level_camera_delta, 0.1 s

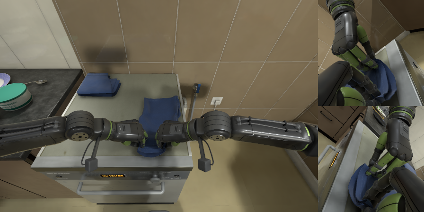R 18 479 262, -16 97 17, -96 -20 19, 0, tips 14 37 125, 23 53 125, 6 51 126, -10 43 56, -22 42 51. L -72 478 265, 17 97 18, -96 20 -19, 0, tips 14 -37 126, 24 -53 126, 5 -51 126, -10 -43 56, -22 -42 51. Base. Head 0 46. Camera 529, 0 72 69, 100 0 0

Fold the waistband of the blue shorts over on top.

R500486504495508503499t504528488i498488495m498487492r500500500l501500500 L499486502495492496500t504468486i496515494m500513492r500500500l501500500 B500500500
